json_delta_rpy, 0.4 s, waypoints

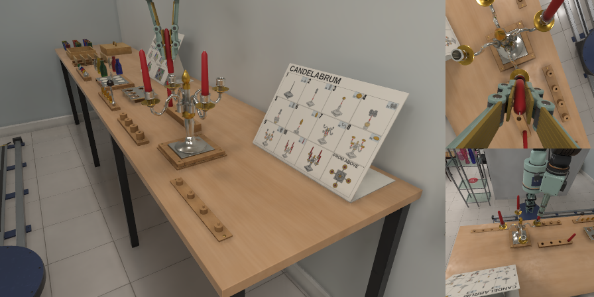R 802 -166 315, 0 -5 -100, -87 49 -2, 18. Base. Camera 420 -1202 507, 43 78 -45, 87 -49 -2

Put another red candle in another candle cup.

{"arm": {"position": {"x": 1.2, "y": 0.3, "z": -3.3}, "rotation": {"roll": -0.3, "pitch": 0.0, "yaw": 0.0}, "grip": 0.00}}
